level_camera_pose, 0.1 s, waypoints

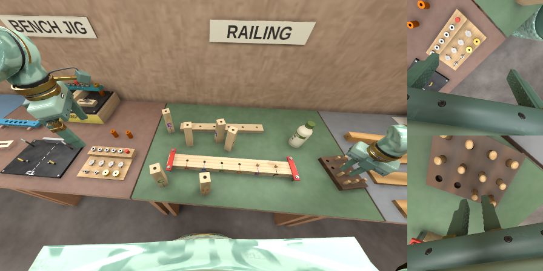R 572 521 239, 0 100 0, 65 0 -76, 21. L -360 311 272, 0 100 -1, 42 -1 -91, 110. Base. Head -1 52. Camera 1416, 0 78 62, 100 0 0
R643630310500600500565500424021 L410578318500600499542499409110 B500500500 E500500

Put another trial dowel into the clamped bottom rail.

R643636310500600499565499424021
